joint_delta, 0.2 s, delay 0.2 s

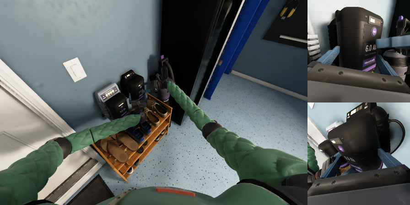R joints 37 15 -34 64 -72 64 -74, 902 14 403, 8 98 -19, 98 -11 -18, 110. L joints 38 26 -76 87 -61 -71 -82, 850 73 376, 98 13 16, 16 -97 -17, 110. Torso joints 790. Camera 136 -7 1086, 65 -5 -75, -8 -100 0

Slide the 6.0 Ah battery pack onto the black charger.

R508493496482513531487500 L504515490511488538529500 T498
